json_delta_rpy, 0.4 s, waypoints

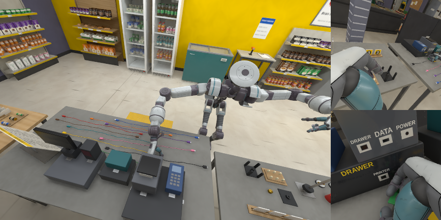R 853 -566 10, 34 63 -70, 88 -48 0, 12, tips 24 35 134, 26 80 134, 8 54 93. L 436 528 344, -20 -74 -64, -97 25 1, 85, tips 21 14 152, 22 -129 153, 8 -54 93. Base. Camera 1333 -504 1013, -74 -9 -67, -20 98 9

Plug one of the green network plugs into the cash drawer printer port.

{"right": {"position": {"x": -10.0, "y": -6.8, "z": -3.2}, "rotation": {"roll": 0.4, "pitch": 0.2, "yaw": 17.7}, "grip": 0.12, "thumb": {"thumb_x": -0.5, "thumb_y": 0.4, "thumb_z": -0.5}, "index": {"index_x": -1.1, "index_y": 5.7, "index_z": 2.5}, "middle": {"middle_x": 0.0, "middle_y": 0.0, "middle_z": 0.2}}, "left": {"position": {"x": 1.4, "y": -1.0, "z": -0.2}, "rotation": {"roll": 0.4, "pitch": 0.1, "yaw": -0.1}, "thumb": {"thumb_x": 0.1, "thumb_y": -0.5, "thumb_z": -0.1}, "index": {"index_x": -0.1, "index_y": -0.2, "index_z": 0.0}, "middle": {"middle_x": -0.1, "middle_y": -0.6, "middle_z": -0.2}}, "base": {"forward": 0.8, "left": -0.7, "turn_left": 0.0}}
